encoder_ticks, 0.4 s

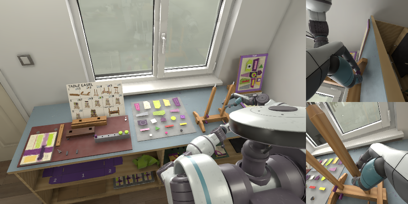R joints 54 60 -35 81 119 -44 2, 773 -387 165, 0 82 -58, 100 1 0, 14, tips 22 41 153, 30 75 154, 5 76 154. L joints 55 0 -65 82 -5 -24 -10, 682 -384 34, 75 -26 -61, -1 92 -40, 1, tips 22 -42 153, 24 -72 155, 9 -55 79. Torso joints 478. Base. Camera -140 383 1112, 73 -16 -67, -19 -98 2
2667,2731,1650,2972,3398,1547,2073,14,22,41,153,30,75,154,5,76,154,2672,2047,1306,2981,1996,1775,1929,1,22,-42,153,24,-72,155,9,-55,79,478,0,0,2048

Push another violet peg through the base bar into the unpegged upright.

2667,2730,1649,2970,3397,1547,2072,0,23,69,142,30,56,147,6,66,150,2677,2050,1304,2980,2004,1777,1929,0,24,-55,149,26,-60,150,9,-55,79,478,0,0,2048
